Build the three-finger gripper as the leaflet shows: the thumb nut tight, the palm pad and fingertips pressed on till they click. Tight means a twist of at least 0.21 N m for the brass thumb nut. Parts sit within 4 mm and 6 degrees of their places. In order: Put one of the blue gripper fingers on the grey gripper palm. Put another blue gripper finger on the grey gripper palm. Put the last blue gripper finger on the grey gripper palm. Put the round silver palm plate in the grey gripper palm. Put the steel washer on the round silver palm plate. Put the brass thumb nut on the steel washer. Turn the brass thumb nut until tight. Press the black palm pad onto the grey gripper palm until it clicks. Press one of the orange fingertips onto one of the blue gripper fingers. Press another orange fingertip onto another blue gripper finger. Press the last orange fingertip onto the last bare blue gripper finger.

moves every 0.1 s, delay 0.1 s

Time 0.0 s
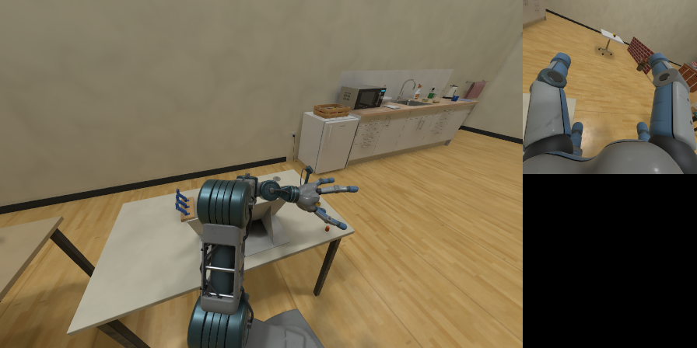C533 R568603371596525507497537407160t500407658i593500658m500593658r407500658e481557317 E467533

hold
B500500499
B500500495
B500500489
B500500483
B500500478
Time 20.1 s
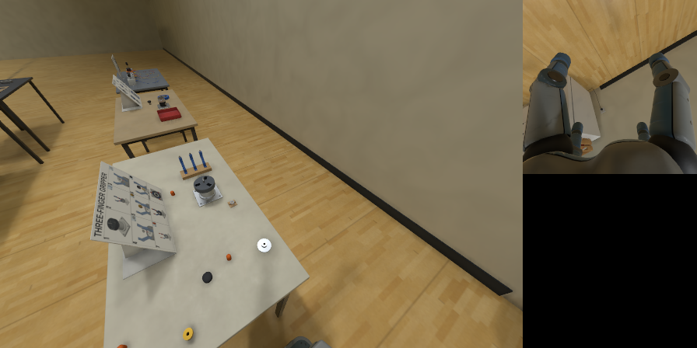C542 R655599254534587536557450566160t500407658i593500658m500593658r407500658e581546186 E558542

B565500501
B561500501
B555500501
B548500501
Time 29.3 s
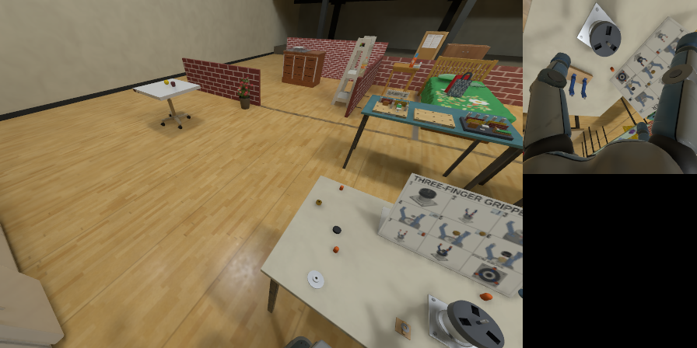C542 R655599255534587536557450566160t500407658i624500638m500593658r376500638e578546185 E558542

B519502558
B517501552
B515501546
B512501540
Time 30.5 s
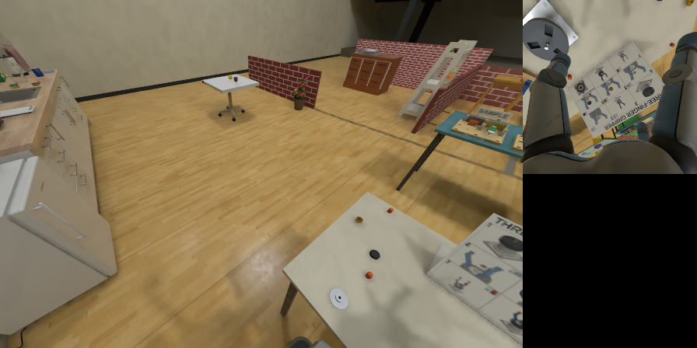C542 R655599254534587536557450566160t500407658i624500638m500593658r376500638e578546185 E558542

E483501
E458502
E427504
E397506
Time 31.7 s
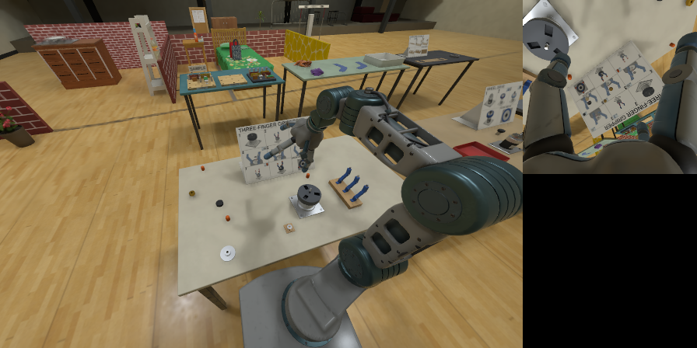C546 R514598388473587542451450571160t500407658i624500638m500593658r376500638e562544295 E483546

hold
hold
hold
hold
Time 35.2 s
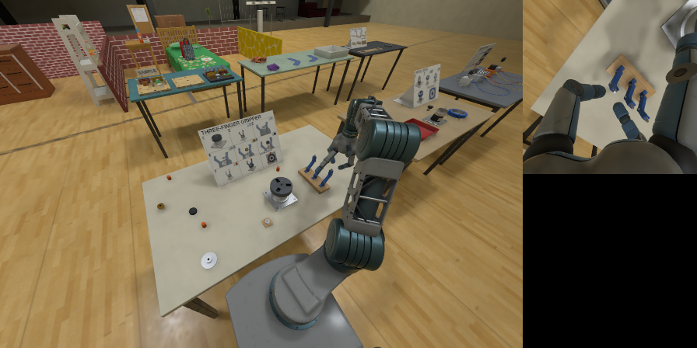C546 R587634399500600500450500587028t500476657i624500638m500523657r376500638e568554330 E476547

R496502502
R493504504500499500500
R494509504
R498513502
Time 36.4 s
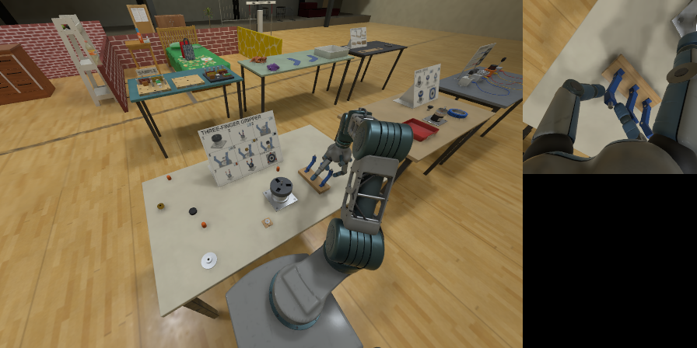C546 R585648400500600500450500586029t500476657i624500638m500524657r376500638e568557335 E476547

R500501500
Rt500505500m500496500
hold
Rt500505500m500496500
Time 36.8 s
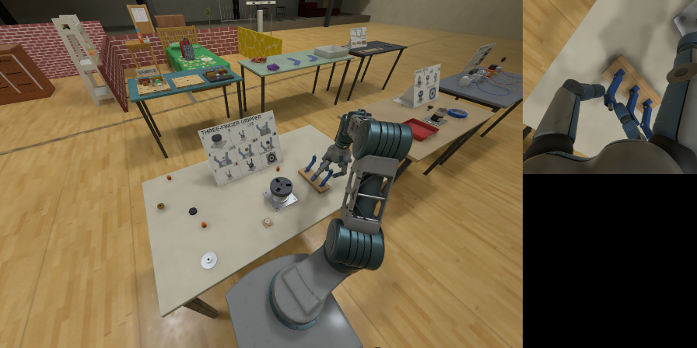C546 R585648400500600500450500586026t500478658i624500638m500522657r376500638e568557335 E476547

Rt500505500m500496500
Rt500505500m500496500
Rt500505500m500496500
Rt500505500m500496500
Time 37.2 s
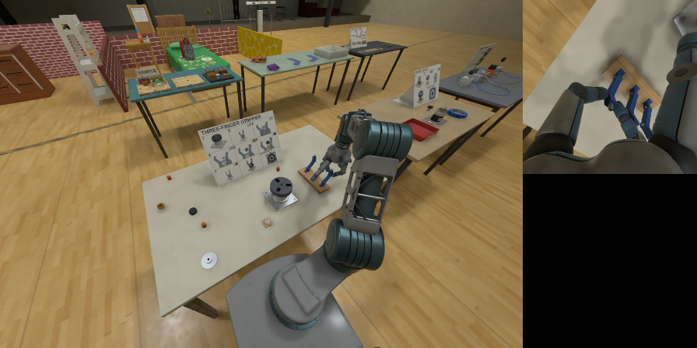C546 R585648400500600500450500586015t500484658i624500638m500518657r376500638e568557335 E476547

Rt500502499m500497499
Rt500506496i497500503m500490495r503500503
Rt500510494i494500505m500483491r506500505
R500498500t500511494i493500506m500482490r507500506
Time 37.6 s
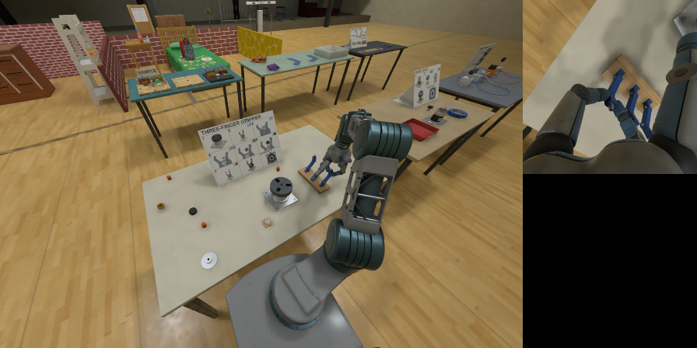C546 R585648400500600500450500586011t500486657i622500640m500516657r378500640e568557335 E476547

R500495500t500511494i493500505m500482490r507500505
R500490500i493500505r507500505
R500484500i493500505r507500505
R500479500i493500505r507500505
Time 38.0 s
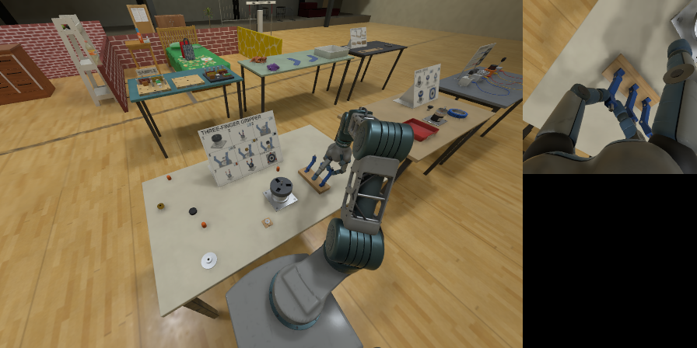C546 R585644400500600500450500586010t500487657i614500646m500516657r386500646e568556334 E476547

R500476500i493500505r507500505
R500481500i493500504r507500504
Ri493500504r507500504
R499498500i492500504r508500504
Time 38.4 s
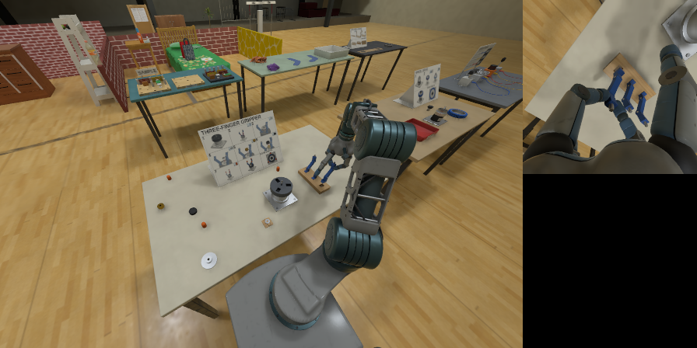C546 R585637400500600500450500586010t500487657i605500651m500516657r395500651e567554332 E476547

hold
Ri494500503r505500503
R499498499501501500500
R494487497507503499500e499492478
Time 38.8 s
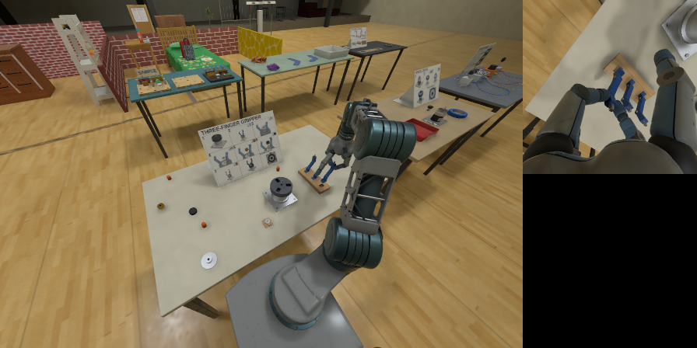C547 R584637400500600501450500587010t500487657i599500655m500516657r401500655e567554332 E476547

R486475493515506498500
R472468485520510499500
R458470481520514502500
R450475478515515506500
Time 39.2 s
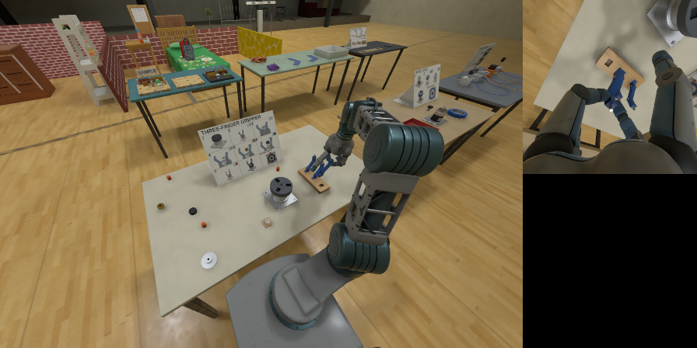C546 R573625396503597525462478590010t500487657i598500655m500516657r401500655e563546309 E476547

R447481477507516508500
R445487478496516508500
R444492479487515508500
R450498482481514505500
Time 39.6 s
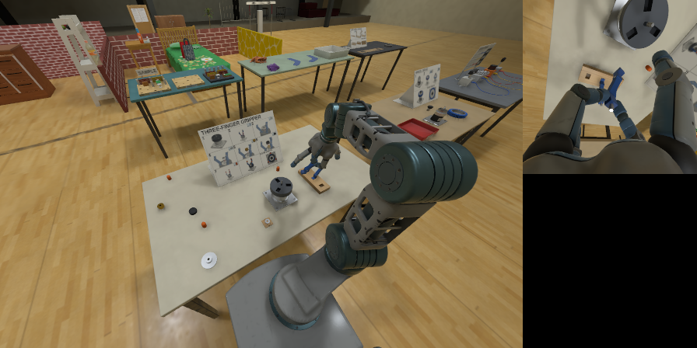C546 R551619386499597525487475596010t500487657i598500655m500516657r402500655e558544299 E476547

R459504486478512501500
R474512493483507499500
R489516498490503499500
R499511498
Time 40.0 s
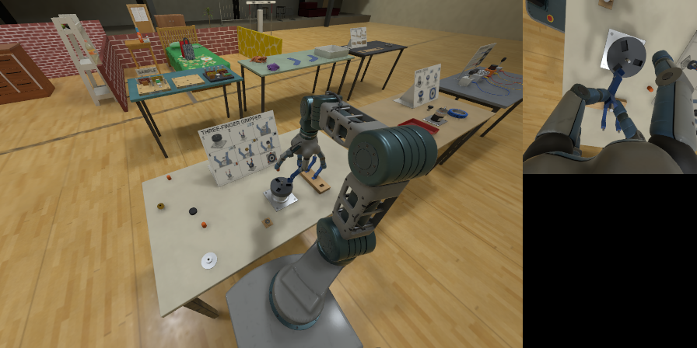C546 R539623381501600503499497600010t500487657i598500655m500516657r402500655e553545310 E476547

hold
R500500500
hold
hold
R499501501
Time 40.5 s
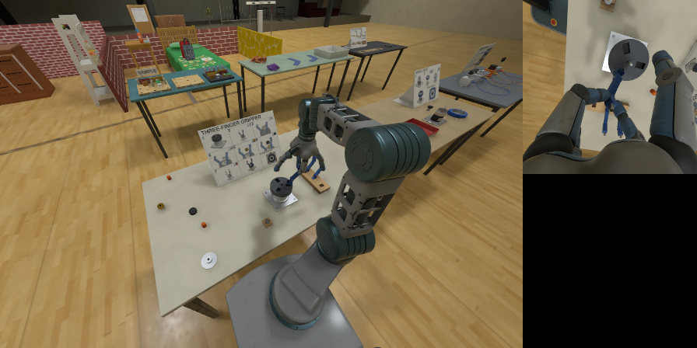C546 R539624381501600501499499600010t500487657i598500655m500516657r402500655e553545311 E476547

R498503501
R498504501
R499505500
R500505499
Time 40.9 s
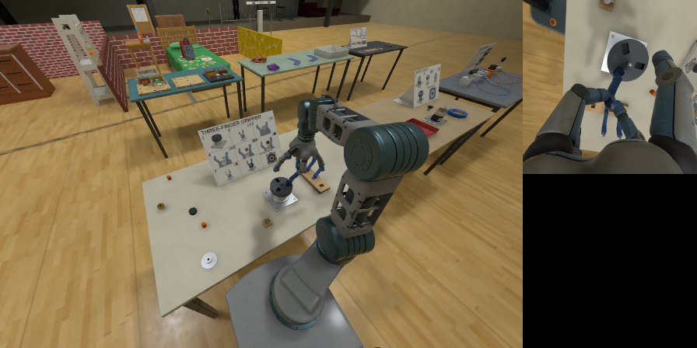C546 R539626382501600501499499600010t500487657i598500655m500516657r402500655e553545312 E476547

R500504500
R500504500
R500505500
R500505500
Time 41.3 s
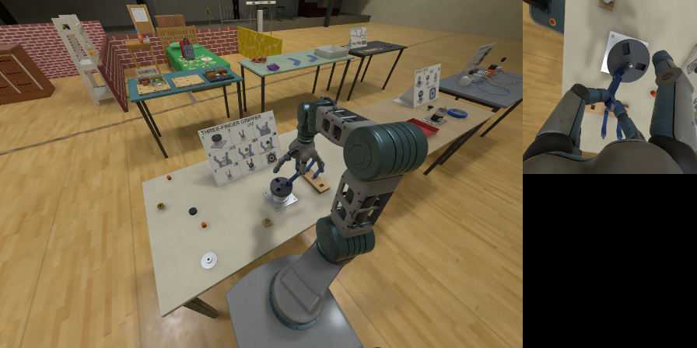C546 R539628382501600501499499600010t500487657i598500655m500516657r402500655e553545312 E476547

R500505500
R500505500
R500506500
R500505500t500510495m500481489r501500500
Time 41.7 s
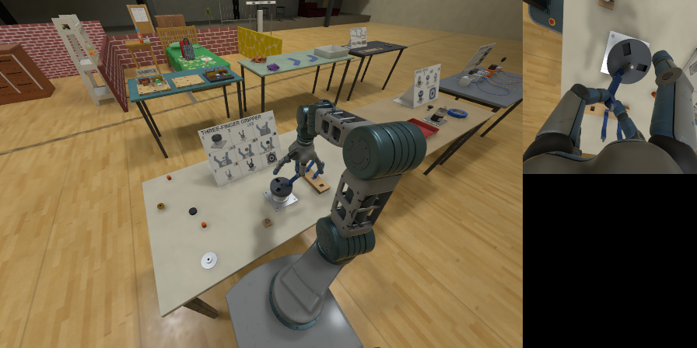C546 R539630382501600501499499600010t500487657i598500655m500516657r402500655e552545313 E476547

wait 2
Rt500508496m500485492
Rt500503498m500494497
Rt500499500m500501500
Rt500497500m500503500
Rt500495500m500505500
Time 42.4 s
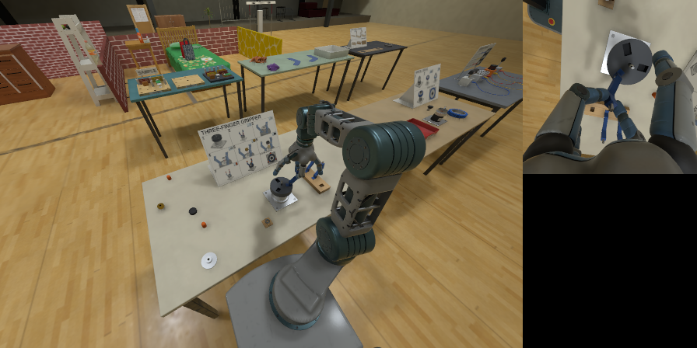C546 R539631382501600501499499600014t500484657i598500655m500518657r403500656e552545313 E476547

Rt500492500i512500494m500507500r489500494
Ri515500492m500505500r482500490
Ri518500489
R500499500i514500490r484500489
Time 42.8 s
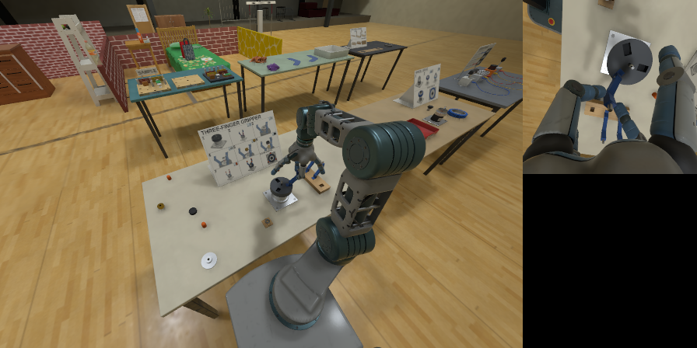C546 R539631382501600501499499600028t500477657i611500648m500523657r388500648e552545313 E476547

R500489500i512500491r489500491
R500477501t500499500i508500493m500501500r492500493
R500469500e503500496
R500467500r498500498
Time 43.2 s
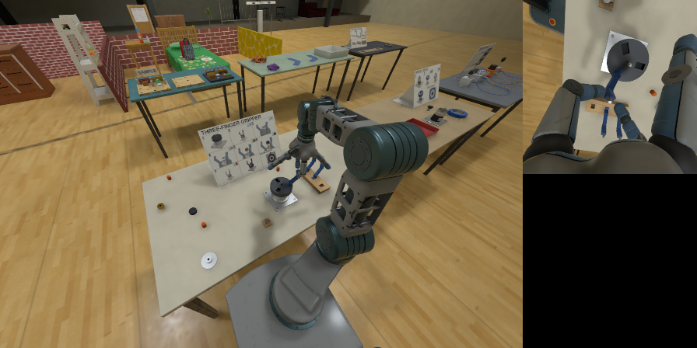C546 R539623382501600502499498600029t500476657i623500639m500524657r377500639e553545311 E476547

R504470503504498501500i501500499
R509476508510496501500i501500499r499500499
R524487518517492500500
R539498528521488499500
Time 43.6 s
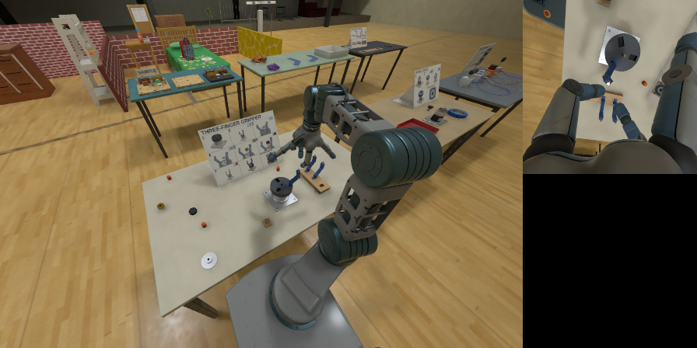C546 R543613386500599515493485599030t500476657i624500638m500524657r376500638e556544305 E476547

R547508536517485496500
R549514539511483493500
R547520541501483492500
R546526540491484493500
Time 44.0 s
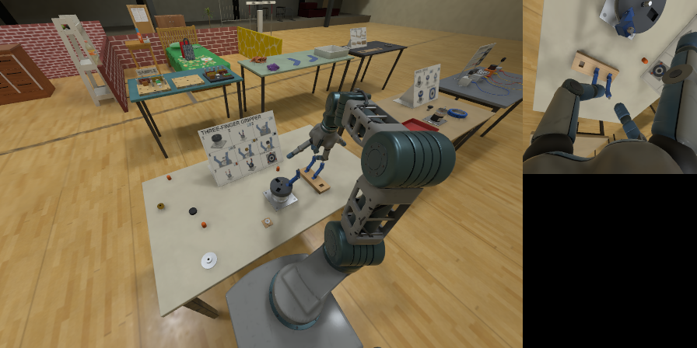C546 R563617402501595530469472591030t500476657i624500638m500525657r376500638e559546311 E476547

R540535536482486496500
R531541529477487499500
R519538517482491500500
R507531507490496500500
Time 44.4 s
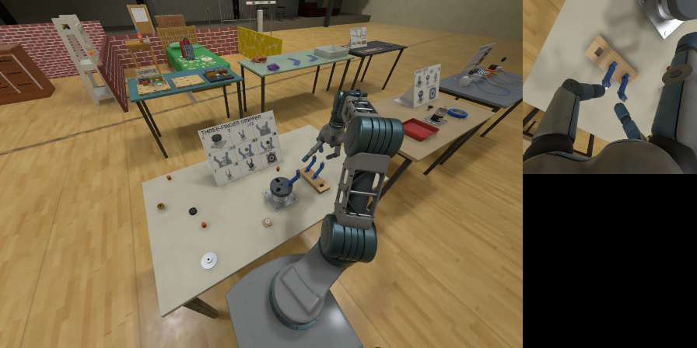C547 R576633413500600503451498587030t500476657i624500638m500525657r376500638e563557340 E476547

R501517500
hold
R500501500
hold
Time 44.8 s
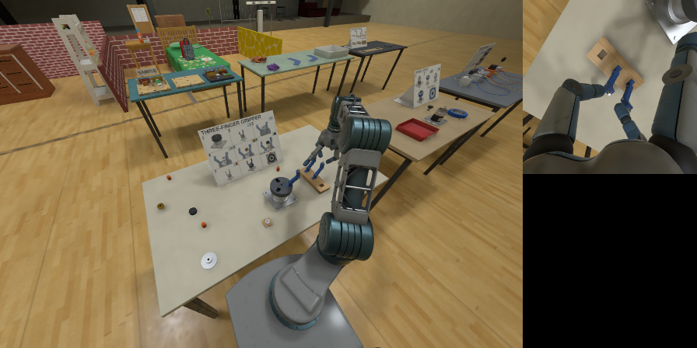C546 R577637413500600500451500587030t500476657i624500638m500525657r376500638e563559344 E476547

hold
R501509500500499500500
R502518500e505506502
R501522500
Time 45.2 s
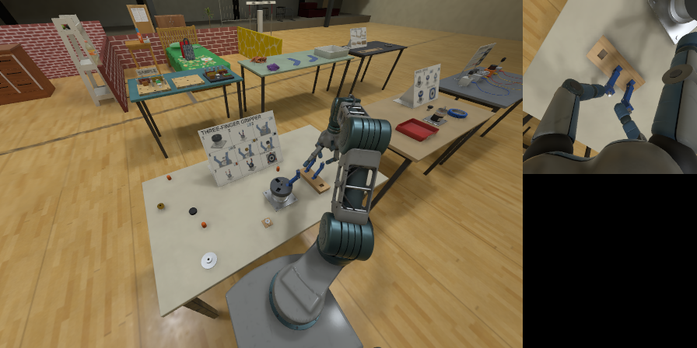C546 R577641413500600500450500587030t500476657i624500638m500525657r376500638e564560344 E476547

R500520500
R499516500
R500511500
R500506500
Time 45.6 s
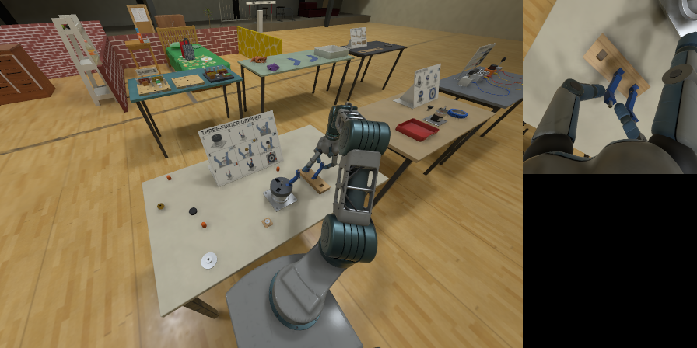C546 R577648413500600500450500587030t500476657i624500638m500525657r376500638e565562345 E476547

hold
R500501500
Rt500504500m500496500
hold
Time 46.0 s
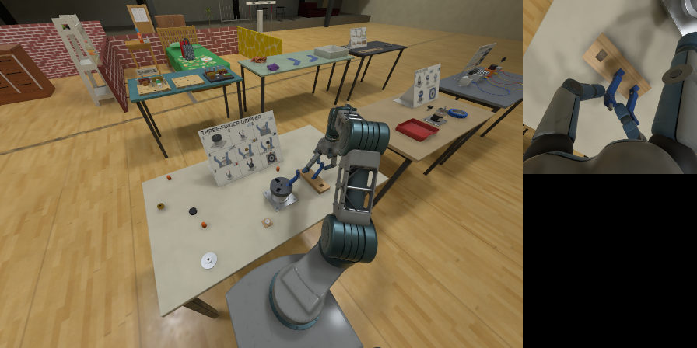C546 R577649413500600500450500587029t500476657i624500638m500524657r376500638e565562345 E476547

Rt500504500m500496500
Rt500504500m500496500
Rt500504500m500496500
Rt500504500m500496500
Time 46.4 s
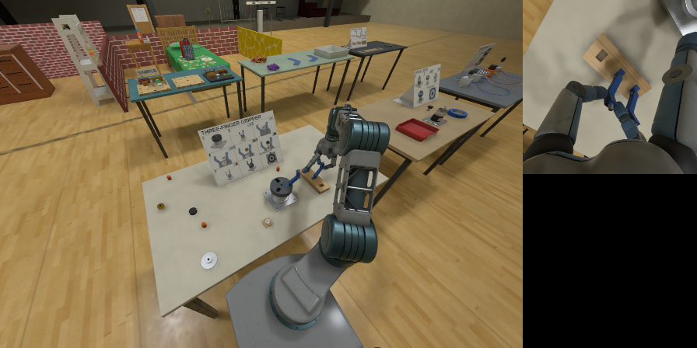C546 R577649413500600500450500587018t500482657i624500638m500519657r376500638e565562345 E476547

Rt500504500m500496500
Rt500504500m500496500
R500499500t500501499m500498499
R500497500t500505497i498500502m500491495r503500503
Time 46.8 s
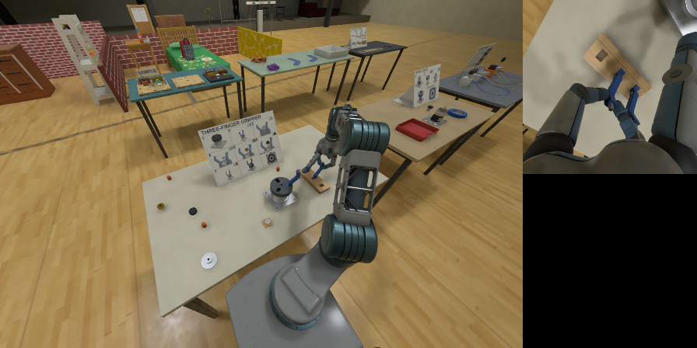C546 R577648413500600500450500587013t500485658i624500638m500517658r376500638e565562345 E476547

R500493500t500509495i495500505m500484491r506500505
R500487500t500511494i493500506m500483490r507500506
R499481500i493500506r507500505
R499478500i493500506r507500505
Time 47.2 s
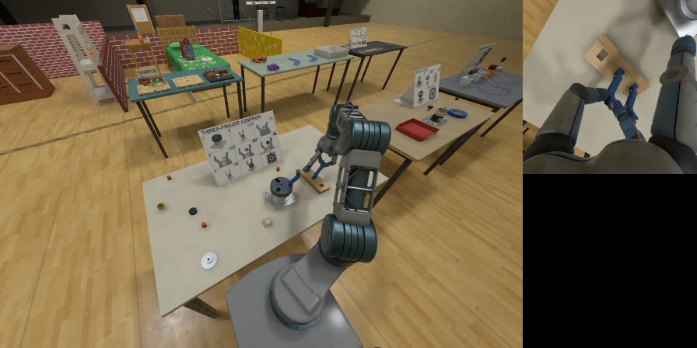C546 R577643413500600500450500587011t500485656i618500644m500515656r383500644e564561344 E476547

R499478500i493500505r507500505
R500485500i494500504r507500505
Ri495500503r507500505
Ri494500504r507500504
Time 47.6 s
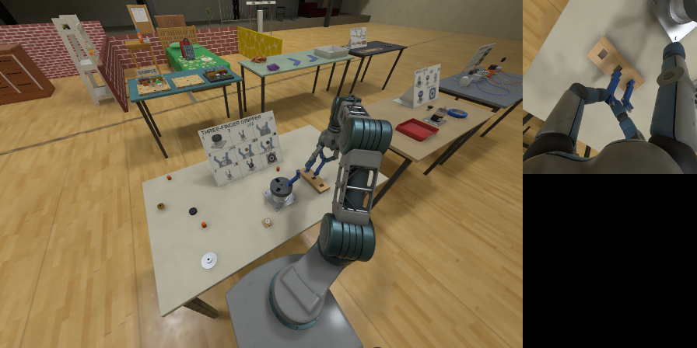C546 R577637413500600500450500587010t500486656i610500649m500515656r391500649e564560343 E476547

Ri493500504r507500504
Ri493500504r508500504
R499492499504497499500
R496477498511492498500i496500502r506500503
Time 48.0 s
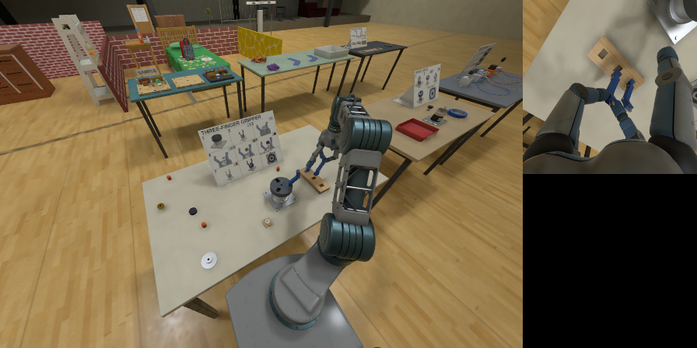C547 R577636413501600502449499586010t500486656i603500653m500515656r399500654e563559342 E476547

R488462494518486496500
R477454490524478494500i497500501
R466454487526472492500
R457458485523469491500i497500501
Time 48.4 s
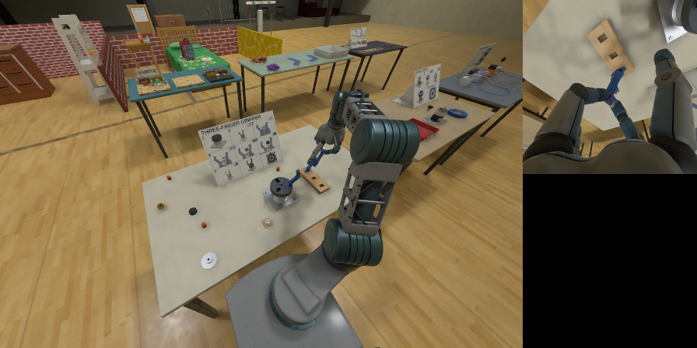C546 R568619411504594534425480563010t500486656i599500655m500515656r402500656e561547317 E476547

R450465484517467490500
R445472484511466488500
R443479484503465487500
R441485484495465487500
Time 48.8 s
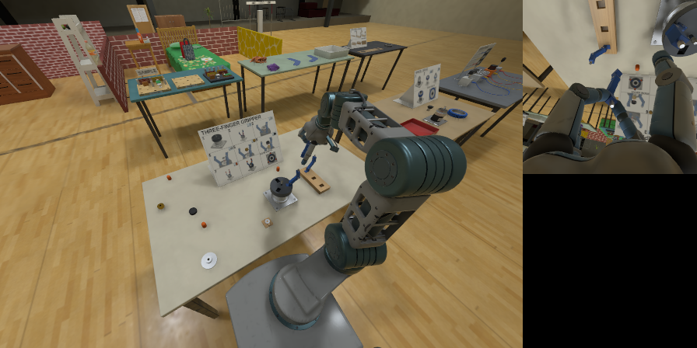C546 R546606404497586551402487516010t500486656i598500655m500515656r403500656e558544301 E476547

R442491486486466487500
R444497487479468488500e480503541
R449506490474471488500
R458515492470474489500
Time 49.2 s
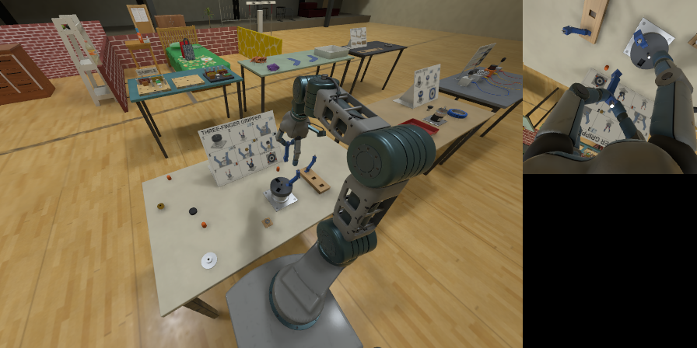C546 R523605398495597524405503470010t500486656i598500656m500515656r403500656e550545314 E476547

R468525496472480491500
R483535498479487493500
R495536499488494496500
R499530500
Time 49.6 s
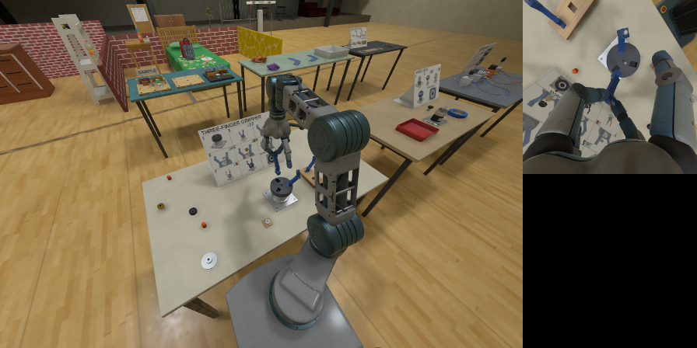C546 R514617395504600494414500449010t500486656i598500656m500515656r403500656e539550333 E476547

R500520500
R500509499500500500500
hold
hold
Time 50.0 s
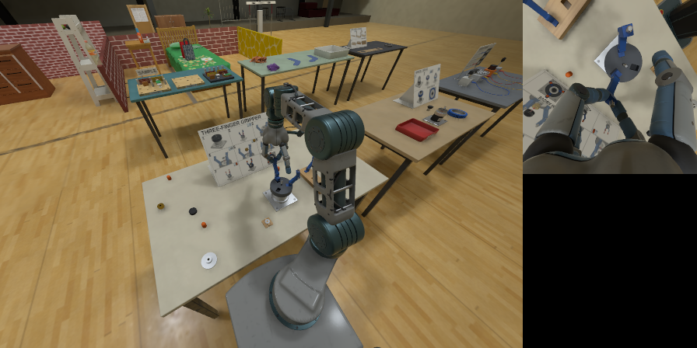C546 R514623395504600493414500449010t500486656i598500656m500515656r403500656e539551334 E476547

R501500501
R502501501
R502503501
R501505501500499500500
R500505500
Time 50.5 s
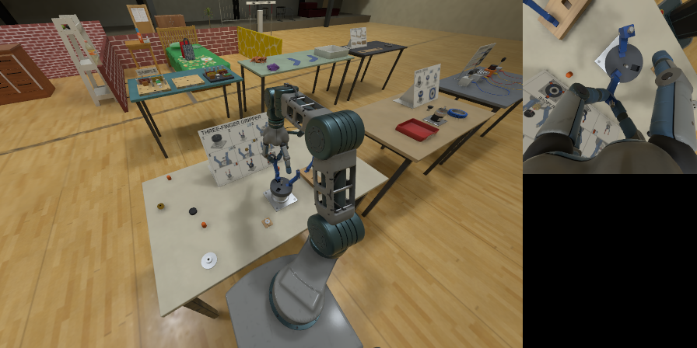C546 R515623396504600493414500449010t500486656i598500656m500515656r403500656e539551334 E476547

R500505500
R500504500
R500504500
R500505500
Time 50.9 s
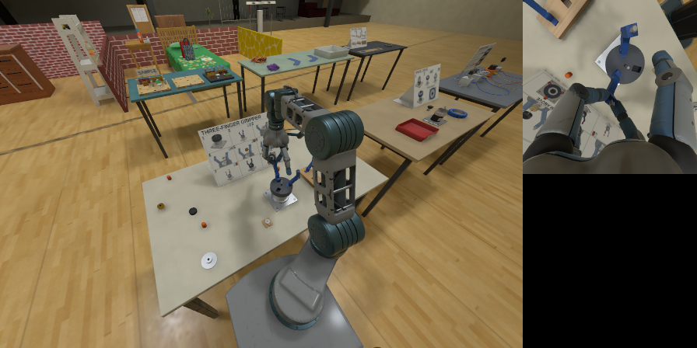C546 R515626396504600493414500448010t500486656i598500656m500515656r403500656e539551334 E476547

R500505500
R500505500
R500506500
R500505500
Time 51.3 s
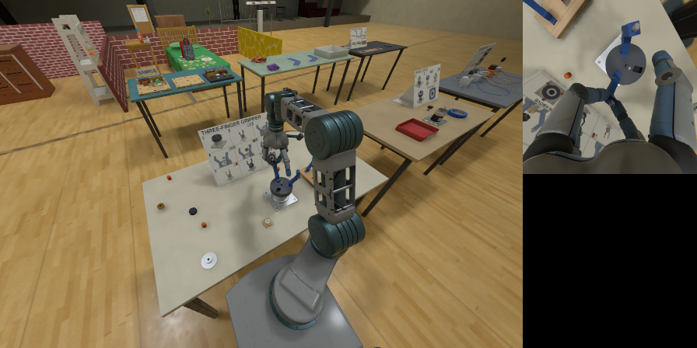C546 R515628396504600493414500448010t500486656i598500656m500515656r403500656e539551335 E476547

R500503500
hold
hold
hold
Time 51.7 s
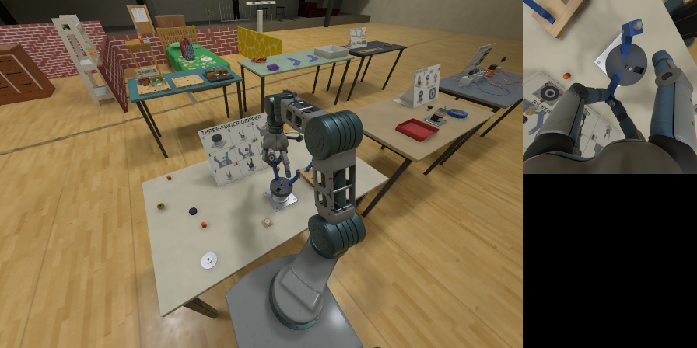C546 R515629396504600493414500448011t500485657i598500656m500516656r403500656e539552335 E476547

Rt500505498m500492496
Rt500501500m500500499
Rt500498500m500502500
Rt500496500m500504500
Rt500493500i508500496m500505500r492500496
Rt500493500i517500490m500505500r483500490
Ri518500489m500504501r482500489
